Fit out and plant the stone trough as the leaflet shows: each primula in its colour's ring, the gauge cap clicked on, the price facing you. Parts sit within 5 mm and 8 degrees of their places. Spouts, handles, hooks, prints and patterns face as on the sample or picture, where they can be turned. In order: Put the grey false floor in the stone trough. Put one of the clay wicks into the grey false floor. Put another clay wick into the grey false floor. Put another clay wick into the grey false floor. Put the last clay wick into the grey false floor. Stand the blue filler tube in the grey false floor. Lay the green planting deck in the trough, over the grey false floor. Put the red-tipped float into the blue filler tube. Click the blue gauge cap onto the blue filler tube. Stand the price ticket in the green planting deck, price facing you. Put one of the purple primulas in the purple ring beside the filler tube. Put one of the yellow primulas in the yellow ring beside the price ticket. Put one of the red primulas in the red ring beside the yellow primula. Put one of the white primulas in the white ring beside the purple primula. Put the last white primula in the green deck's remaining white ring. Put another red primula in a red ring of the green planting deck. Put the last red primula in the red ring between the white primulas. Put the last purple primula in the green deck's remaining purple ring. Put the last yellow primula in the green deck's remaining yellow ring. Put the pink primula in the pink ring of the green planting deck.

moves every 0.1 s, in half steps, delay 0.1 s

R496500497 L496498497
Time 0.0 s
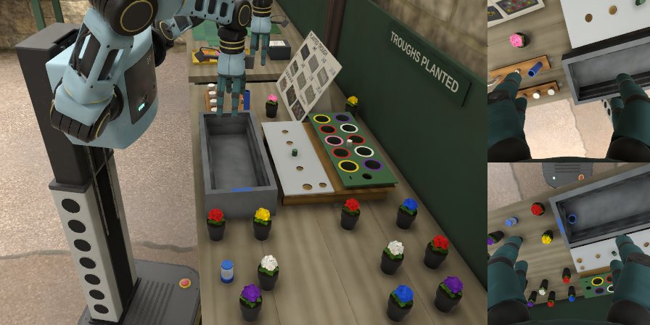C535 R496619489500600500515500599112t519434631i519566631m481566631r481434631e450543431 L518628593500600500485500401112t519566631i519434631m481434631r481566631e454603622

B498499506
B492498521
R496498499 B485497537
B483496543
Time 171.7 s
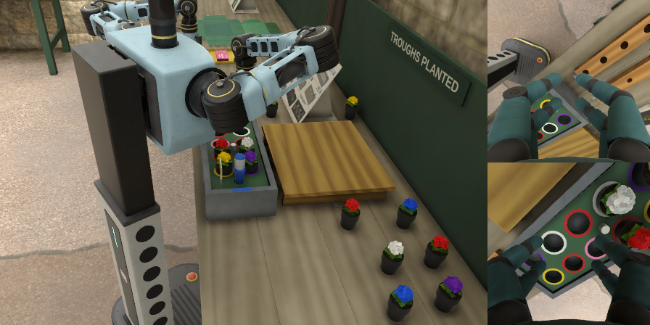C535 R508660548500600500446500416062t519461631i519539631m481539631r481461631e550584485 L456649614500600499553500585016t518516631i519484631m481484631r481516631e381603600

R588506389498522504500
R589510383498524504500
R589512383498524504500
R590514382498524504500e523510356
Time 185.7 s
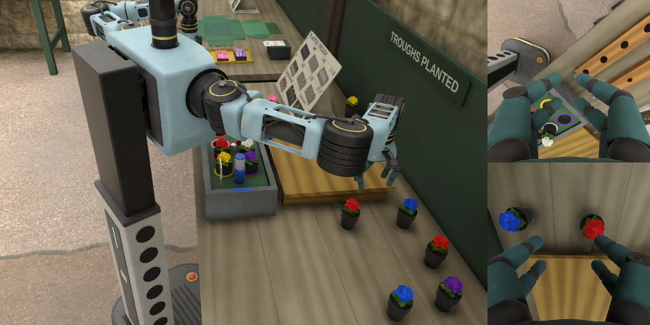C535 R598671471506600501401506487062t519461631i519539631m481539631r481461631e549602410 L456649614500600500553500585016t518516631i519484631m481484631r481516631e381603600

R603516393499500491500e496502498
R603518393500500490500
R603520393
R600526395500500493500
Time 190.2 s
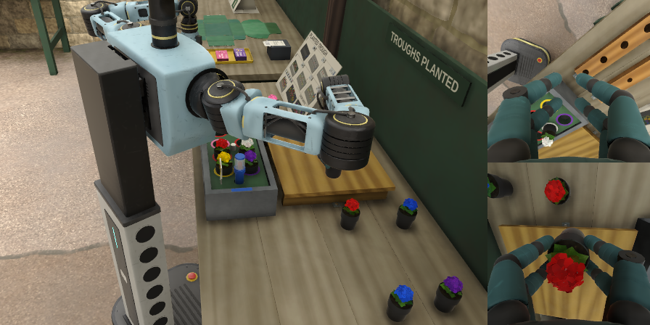C535 R565663493515599502402516488035t519475631i519526631m481526631r481474631e553597418 L456649614500600500553500585016t518516631i519484631m481484631r481516631e381604601

R383476590e542464615
R383476590e536464624
R383476590e527466635
R384476592e516464643
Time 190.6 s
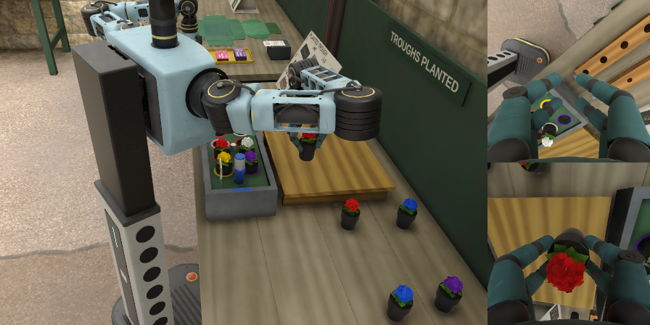C535 R549659506515599502402515488035t519475631i519526631m481526631r481474631e559593432 L456649614500600500553500585016t518516631i519484631m481484631r481516631e381604601

R384476592
R382474593
R382474593
R381476592
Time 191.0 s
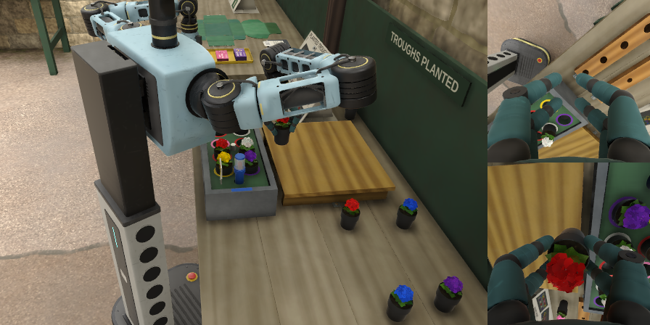C535 R529655523516599501402516488035t519475631i519526631m481526631r481474631e559586461 L456649614500600500553500585016t518516631i519484631m481484631r481516631e381604601

R381476592
R381478592
R381482592
R381492592
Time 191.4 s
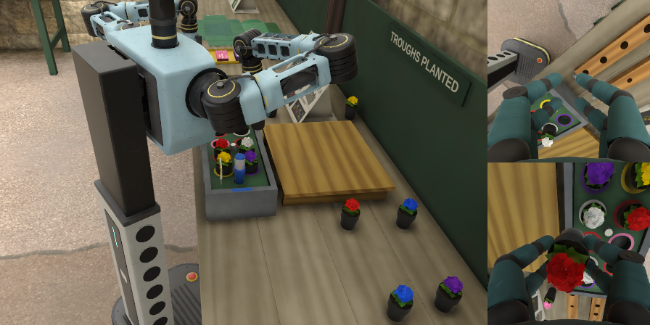C535 R511651538515599501402515488035t519475631i519526631m481526631r481474631e551584484 L456649614500600500553500585016t518516631i519484631m481484631r481516631e381604601

R383506590
R388530587
R397554580
R416582562
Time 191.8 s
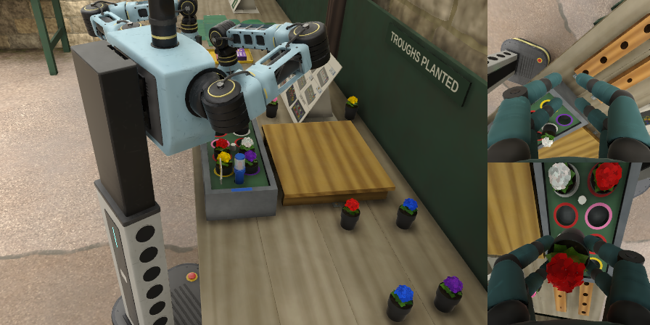C535 R493653553515599501402515488035t519475631i519526631m481526631r481474631e537587502 L456649614500600500553500585016t518516631i519484631m481484631r481516631e381604601

R438596544
R461590525
R479572512
R491544504
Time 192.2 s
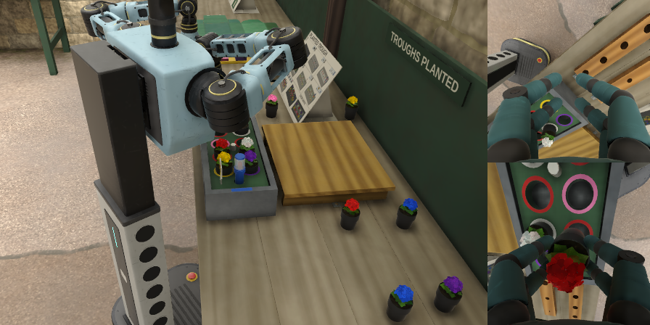C535 R484667560515599501402515488035t519475631i519526631m481526631r481474631e529594509 L456649614500600500553500585016t518516631i519484631m481484631r481516631e381604601

R494522499
hold
hold
hold
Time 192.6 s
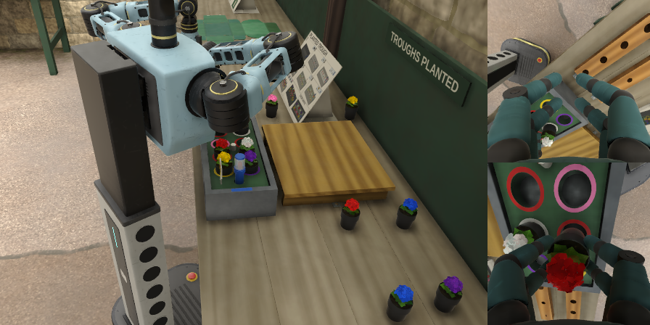C535 R483671561515599502402515488035t519475631i519526631m481526631r481474631e529595510 L456649614500600500553500585016t518516631i519484631m481484631r481516631e381604601

hold
R502508496501500504500
R502518496500500507500
R502534496
R500546497
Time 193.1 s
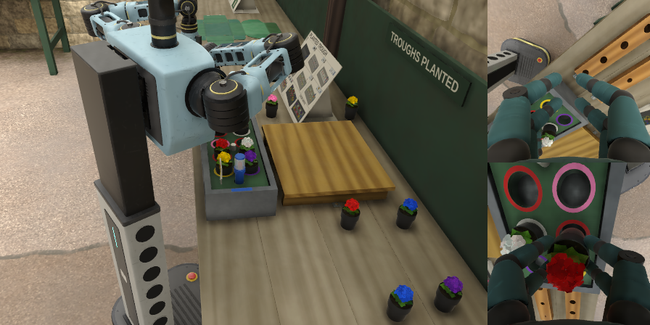C535 R483673561512599502402512487035t519475631i519526631m481526631r481474631e530597509 L456649614500600500553500585016t518516631i519484631m481484631r481516631e381604601

R500550497
R500544497
R499528496
R499514496
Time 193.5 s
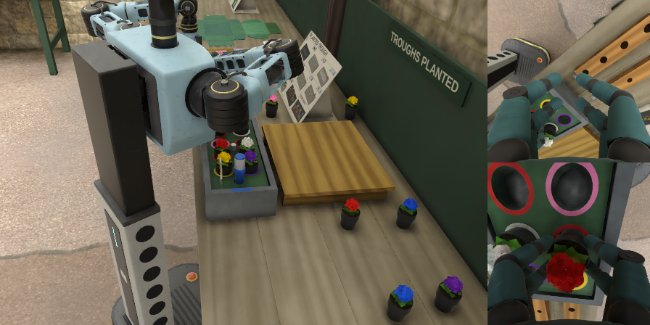C535 R483681561511599502401512487035t519475631i519526631m481526631r481474631e529600510 L456649614500600500553500585016t518516631i519484631m481484631r481516631e381604601

hold
hold
hold
Rt500504499i500493498m500493498r500507498
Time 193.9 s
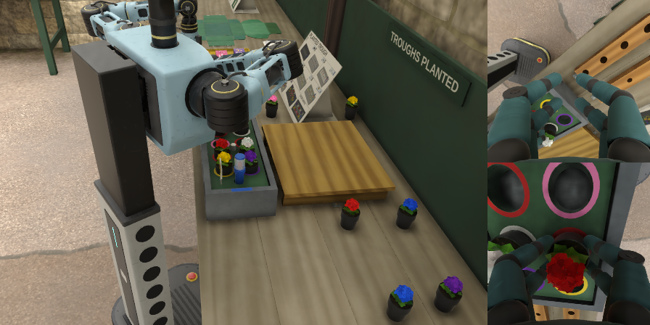C535 R483682561511599502401512487035t519475631i519526631m481526631r481474631e529601510 L456649614500600500553500585016t518516631i519484631m481484631r481516631e381604601

Rt500500501i500501500m500501500r500501500
Rt500498500i500502500m500502500r500498500
Rt500496500i500504500m500504500r500496500
Rt500489500i500510500m500510500r500489500
Rt500487500i500514500m500513500r500487500
Rt500491500i500509500m500509500r500491500
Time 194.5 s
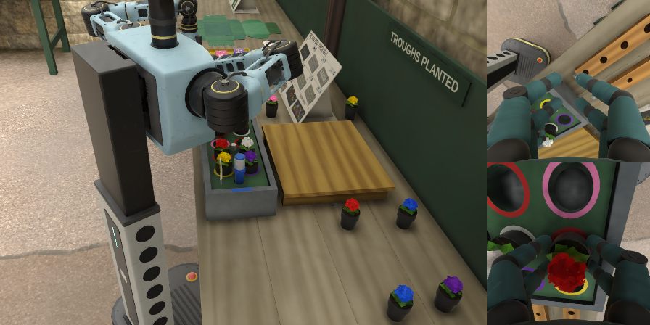C535 R483682561511599502401512487050t519467631i519533631m481533631r481467631e529601510 L456649614500600500553500585016t518516631i519484631m481484631r481516631e381604601

Rm500504500r500496500
hold
Rt499500500i500500499
Rm500499500
hold
R500492497
R500482497
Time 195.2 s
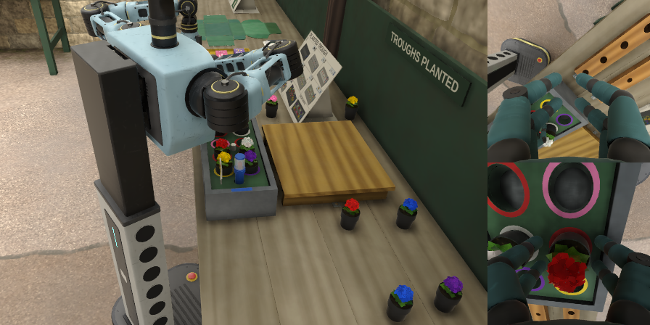C535 R483682561511599502401512487062t518461631i519539631m481539631r481461631e529601510 L456649614500600500553500585016t518516631i519484631m481484631r481516631e381604601

R499462498
R499436498
R506412491i500500501
R518394480
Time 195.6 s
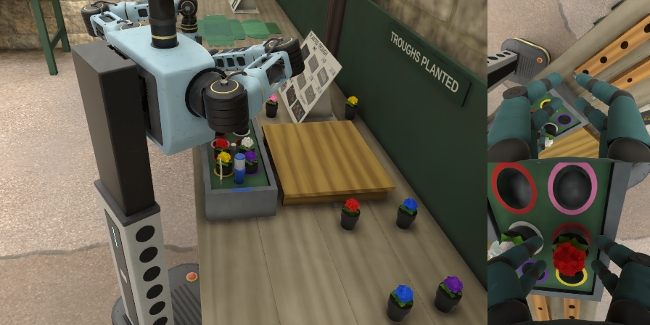C535 R483673561511599502401512487062t518461631i519539631m481539631r481461631e531596509 L456649614500600499553500585016t518516631i519484631m481484631r481516631e381604601

R540396459
R566412438498500501500
R589438418500500503500
R602464406498500504500
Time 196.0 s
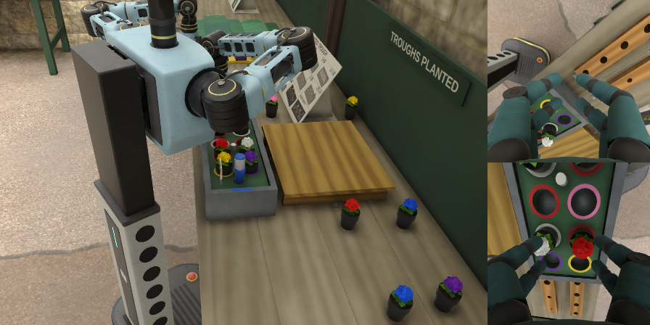C535 R492658553511599503401511487062t518461631i519539631m481539631r481461631e541589499 L456649614500600499553500585016t518516631i519484631m481484631r481516631e381604601

R608486399498500504500
R611502397
R611514397497500502500e568502368
R610522395497500502500e556508365
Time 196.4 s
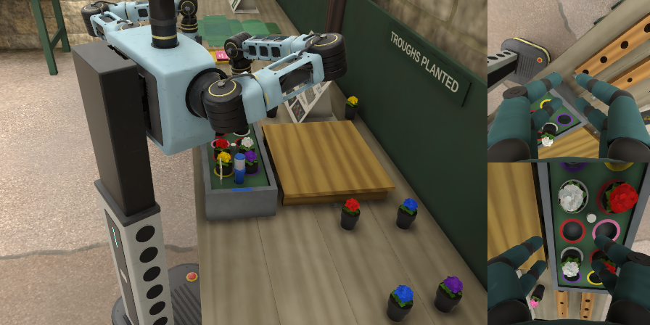C535 R510657538508600503401509487062t518461631i519539631m481539631r481461631e554588479 L456649614500600499553500585016t518516631i519484631m481484631r481516631e381604601

R608526396498500504500e546514357
R608528396498500504500
R608530396
R608530396497500502500
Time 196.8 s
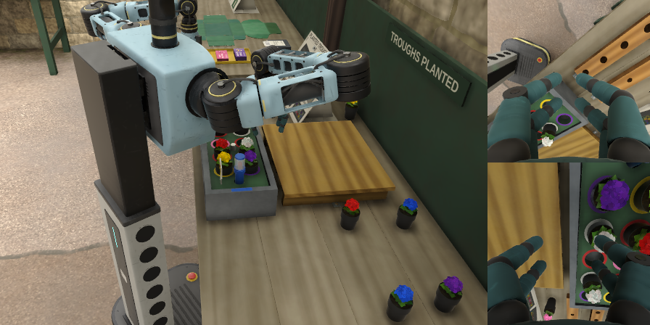C535 R527661522506600502401506487062t518461631i519539631m481539631r481461631e561590455 L456649614500600499553500585016t518516631i519484631m481484631r481516631e381604600

R608530396497500502500
R608532396498502504500
R608532396498502504500
R608532396
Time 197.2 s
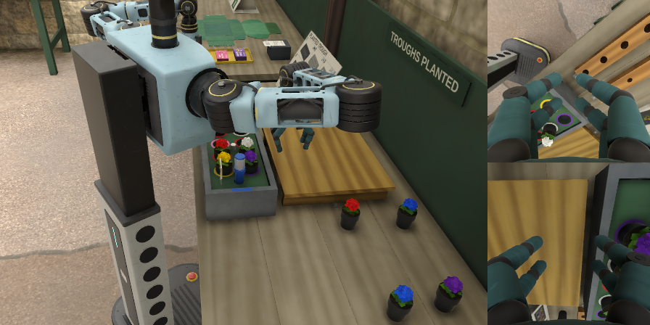C535 R545666506504600502401504487062t518461631i519539631m481539631r481461631e559596432 L456649614500600499553500585016t518516631i519484631m481484631r481516631e381604600

R611532397497500502500
R611532397497500502500
R609536398497500502500
R608538396
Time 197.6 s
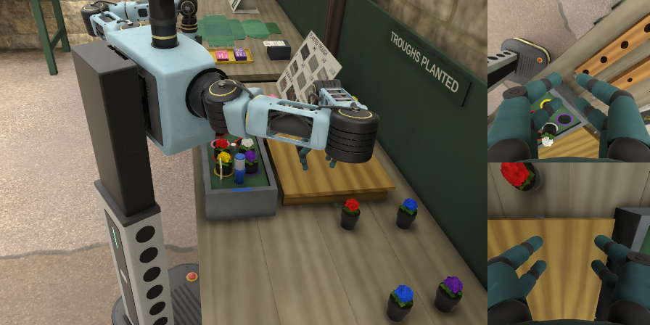C535 R562671490501600501401502487062t518461631i519539631m481539631r481461631e552601415 L456649614500600500553500585016t518516631i519484631m481484631r481516631e381604600

R604542402498500501500
R598546406498500501500
R581550421498500501500
R559548441
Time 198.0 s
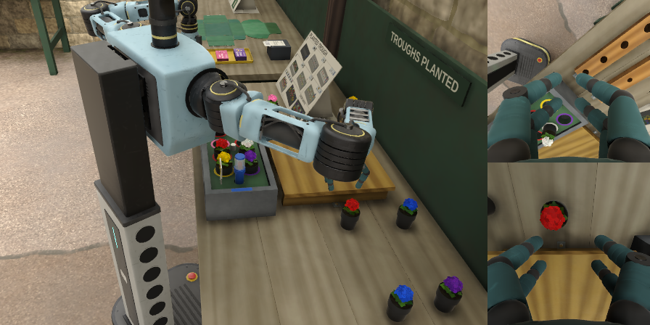C535 R578678476500600501401500487062t518461631i519539631m481539631r481461631e547604408 L456649614500600500553500585016t518516631i519484631m481484631r481516631e381604601

R537538462
hold
R506510491
hold
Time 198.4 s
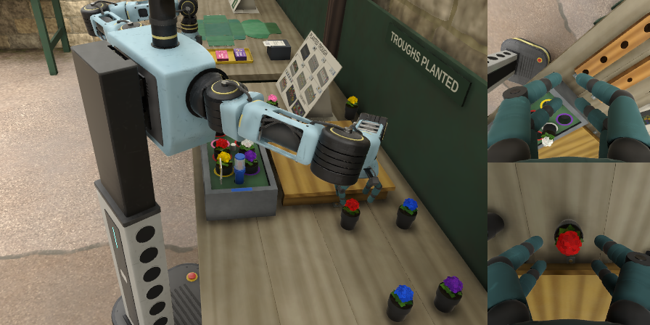C535 R583683472500600500401500487062t518461631i519539631m481539631r481461631e547604408 L456649614500600500553500585016t518516631i519484631m481484631r481516631e381604601

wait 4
R497500500
hold
hold
R496526501t500505500i500495500m500495500r500505500e509496513 Le501502502
R496554501
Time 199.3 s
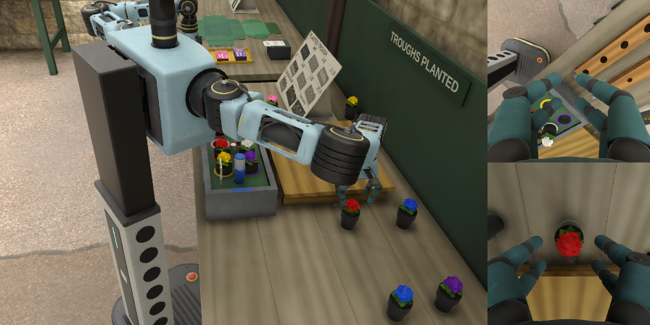C535 R583683472500600500401500487062t518461631i519539631m481539631r481461631e547604408 L456649614500600500553500585016t518516631i519484631m481484631r481516631e381604601

R498572501t500505500m500495500
R499576498t500505500i500495500m500495500r500505500
R499562498500500500500t500505500i500495500m500495500r500505500
R498544497t500505500i500495500m500495500r500505500
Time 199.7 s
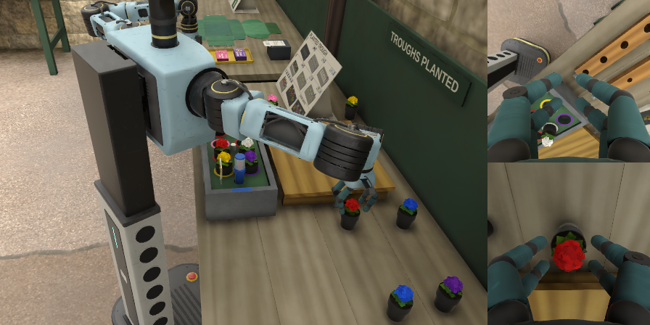C535 R583694472500600500401500487049t518468631i519534632m481533631r481467631e550605412 L456649614500600500553500585016t518516631i519484631m481484631r481516631e381604601

R496524498t500505500i500495500m500495500r500505500
Rt500505500i500494500m500495500r500506500
Rt500505500i500494500m500495500r500506500
R499498498t500499500i500494500m500499500r500506500
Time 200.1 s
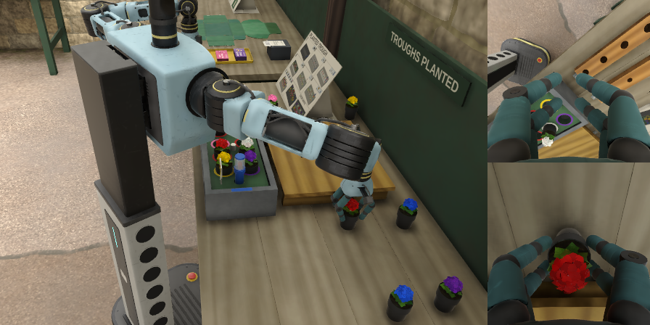C535 R583698472500600500401500487039t518473631i519528632m481528631r481472632e551606413 L456649614500600500553500585016t518516631i519484631m481484631r481516631e381604601

R499484498t500502500i500495499m500496499r500504499
R498464501t500506498i500491497m500491497r500509497
R488438511t500510498i500486496m500486497r500514496
R476416525i500486496m500486497r500514496
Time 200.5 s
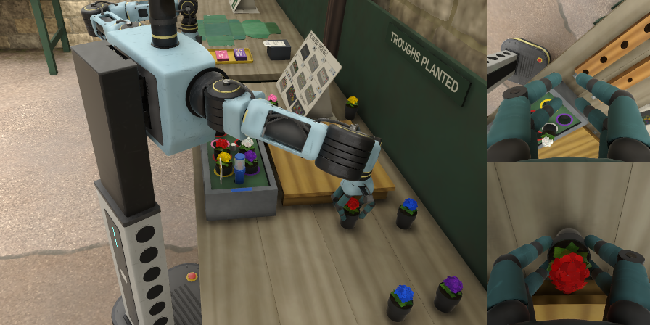C535 R583695472500600500401500487036t518474631i519527631m481527631r481474631e550605411 L456649614500600500553500585016t518516631i519484631m481484631r481516631e381604601

R461404545t500509498
R450404565
R441416583e523474535
R435432595e534468555
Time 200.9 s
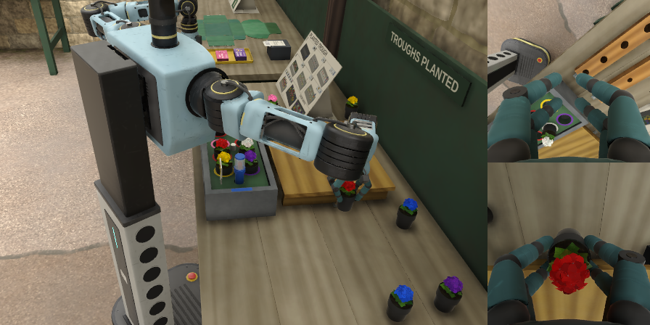C535 R577681480500600500401500487036t519474631i519526631m481526631r481474631e550603412 L456649614500600500553500585016t518516631i519484631m481484631r481516631e381604601

R429448604e539470573 Le501496502
R425460609e542472588
R422468612
R418474609
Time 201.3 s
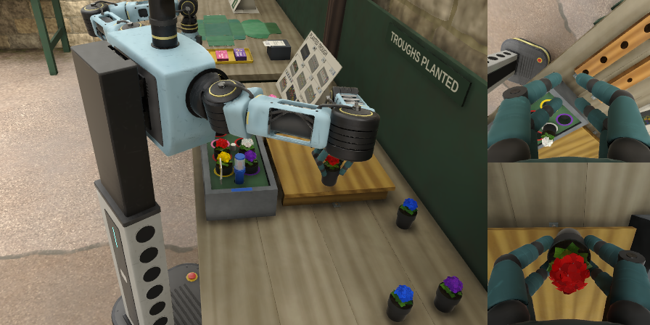C535 R566672497500600499401500487036t519474631i519526631m481526631r481474631e557598425 L456649614500600500553500585016t518516631i519484631m481484631r481516631e381604601

R411476607
R406476603
R401476599
R397476593e508482612
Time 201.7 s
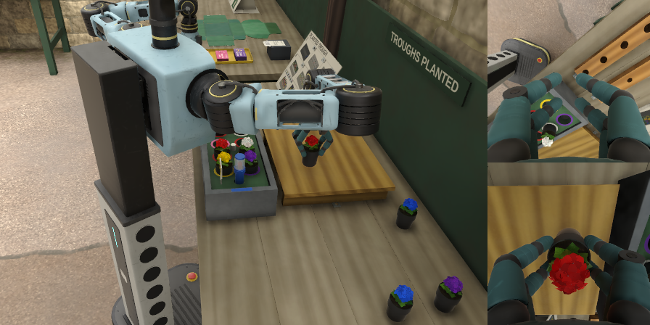C535 R552668514501600499401501487036t519474631i519526631m481526631r481474631e561595443 L456649614500600500553500585016t518516631i519484631m481484631r481516631e381604601

R392478586e499480613
R387478580e493480611
R384478575e484482612
R380478570
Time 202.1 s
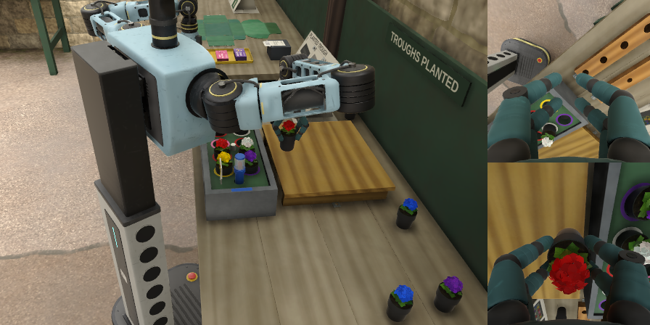C535 R537665527501600499401501487036t519474631i519526631m481526631r481474631e561592457 L456649614500600500553500585016t518516631i519484631m481484631r481516631e381604600

R377484568
R377496562
R387518555
R405540545
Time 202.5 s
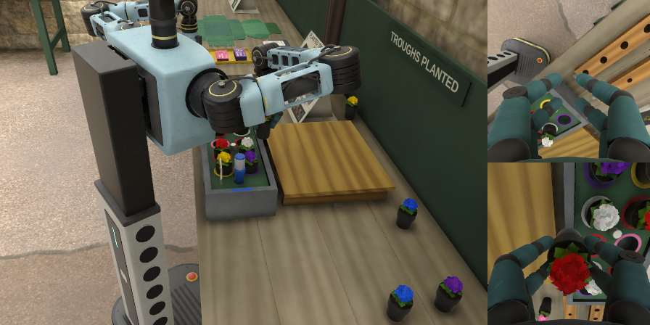C535 R516663539501600499401501487035t519474631i519526631m481526631r481474631e555590479 L456649614500600500553500585016t518516631i519484631m481484631r481516631e381604601

R436550531
R463548517
R483534504
hold
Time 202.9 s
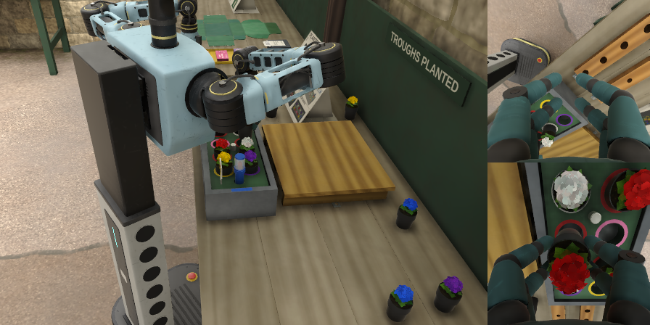C535 R505670545500600499401500487035t519474631i519526631m481526631r481474631e551594488 L456649614500600500553500585016t518516631i519484631m481484631r481516631e381604601

hold
R499502498
hold
hold
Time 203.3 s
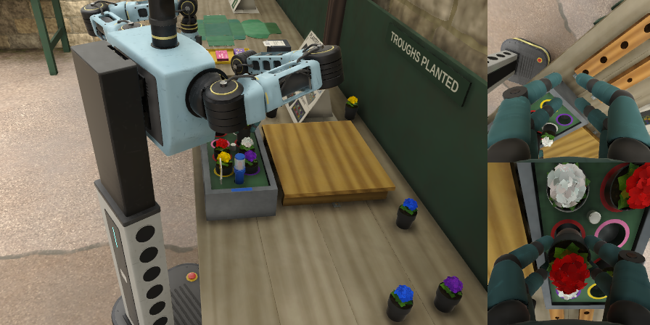C535 R505672545500600500401500487035t519474631i519526631m481526631r481474631e551595488 L456649614500600500553500585016t518516631i519484631m481484631r481516631e381604601

hold
hold
R501498494
hold
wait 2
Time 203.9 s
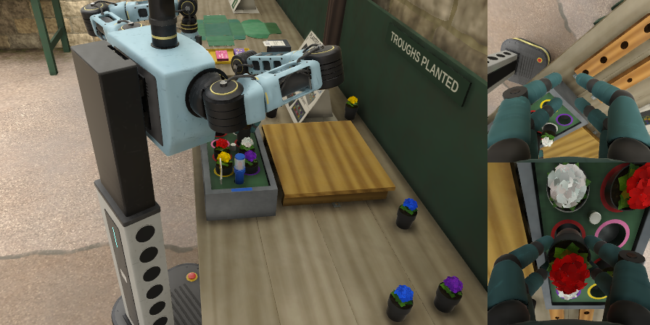C535 R505672545500600500401500487035t519474631i519526631m481526631r481474631e551595487 L456649614500600500553500585016t518516631i519484631m481484631r481516631e381604601

R500500497
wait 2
R500508497499500498500
R500520497
R500534497499500496500
R500546497500500497500
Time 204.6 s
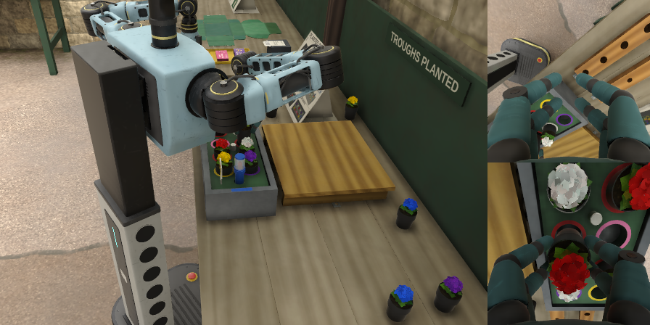C535 R505673545500600499401500487035t519474631i519526631m481526631r481474631e551595488 L456649614500600500553500585016t518516631i519484631m481484631r481516631e381604601

R500546497
R499542496
R499526496
hold
